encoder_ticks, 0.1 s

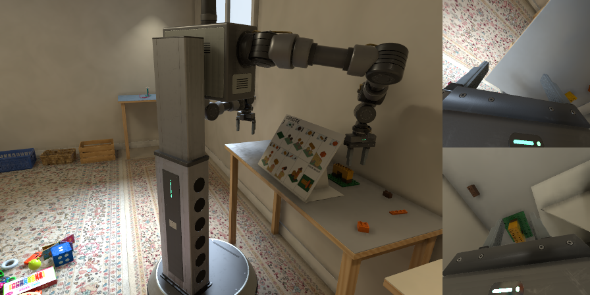R joints 73 76 -102 102 -62 -10 64, 370 -539 132, 0 0 -100, -76 64 0, 52. L joints 30 -4 -6 73 -1 -103 8, 589 194 89, 0 0 -100, 0 -100 0, 110. Torso joints 821. Base. Camera -809 -823 551, 71 62 -32, 66 -75 1
2878,2917,884,3207,1337,1937,2773,52,2385,2007,1980,2882,2039,874,2136,110,821,0,0,2048

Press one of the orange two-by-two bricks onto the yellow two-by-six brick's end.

2864,3002,890,3227,1351,1948,2758,52,2385,2007,1979,2882,2039,874,2136,110,821,0,0,2048
